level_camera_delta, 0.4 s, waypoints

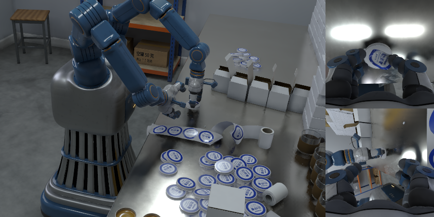R 102 686 1286, 56 44 71, -27 90 -34, 70, tips 0 -47 115, 15 45 117, -15 45 117. L 185 762 1441, 0 100 0, -22 0 -98, 41, tips 0 28 115, 17 -35 118, -16 -36 118. Camera 803, 3 49 87, 100 -6 0

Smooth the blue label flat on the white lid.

R500500500500500500501t500501500i500500500m500501501 L500498500500500500485t500485493i498514495m501515496
